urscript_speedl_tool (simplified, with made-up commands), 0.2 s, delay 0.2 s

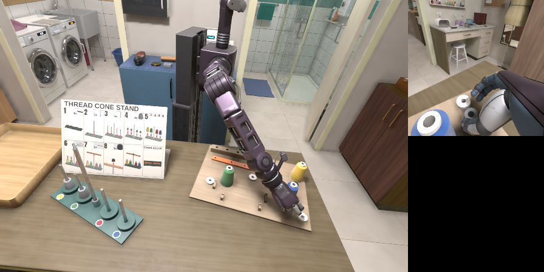R 350 600 431, 53 82 20, 36 0 -93, 38, tips 12 14 104, 20 65 105, 5 64 105, -8 34 55, -18 33 50. Base. Camera 1516, 5 61 79, 100 -7 0

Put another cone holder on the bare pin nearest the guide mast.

speedl(in_tool([-0.005, -0.005, 0.001, 0.00, 0.00, 0.00]), a=5)
rq_move(135)
set_thumb([0.000, 0.000, 0.000])
set_index([0.000, 0.000, 0.000])
set_middle([0.000, 0.000, 0.000])
set_ring([0.000, 0.000, 0.000])
set_little([0.000, 0.000, 0.000])
set_base([0.000, 0.000, 0.00])
